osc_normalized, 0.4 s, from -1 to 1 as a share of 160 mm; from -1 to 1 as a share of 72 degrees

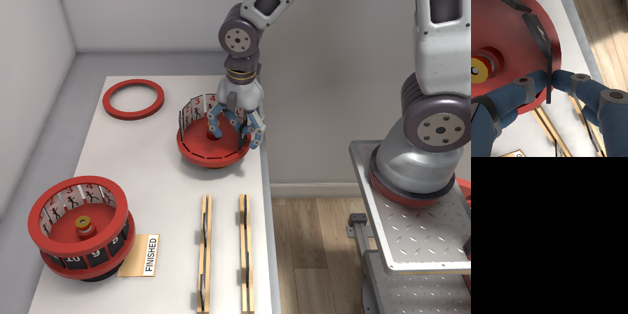R 650 -90 156, 2 1 -100, -90 43 -2, 1, tips 19 -8 146, 18 9 146, -18 41 147, -18 -41 146. Base. Camera 677 619 807, -2 -70 -72, -100 3 0

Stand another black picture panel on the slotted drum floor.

[0.000, 0.000, 0.000, 0.000, 0.000, 0.000, 0.91, -0.002, -0.039, -0.001, 0.000, 0.054, 0.015, 0.000, 0.000, 0.000, 0.000, 0.000, 0.000, 0.000, 0.000, 0.000]
